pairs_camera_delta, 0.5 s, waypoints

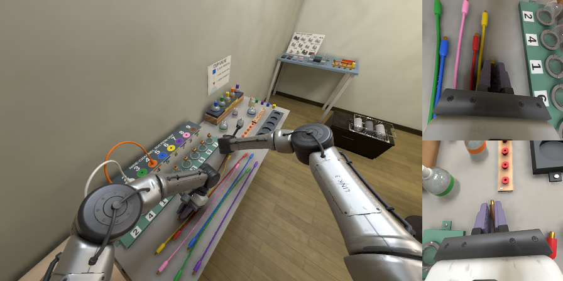R 133 0 811, 37 -12 92, 89 33 -32, 12. L -109 279 547, -56 83 1, -73 -50 47, 12. Base. Camera 611, 0 -69 -73

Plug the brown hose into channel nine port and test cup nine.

R: position x=+5 y=-37 z=-35 rotation rx=-20.8 ry=-12.6 rz=+22.0 grip=-12 | L: position x=+5 y=-39 z=-33 rotation rx=+26.4 ry=+6.7 rz=-17.1 grip=-12 | base forward=+0 left=+0 turn_left=+0.0
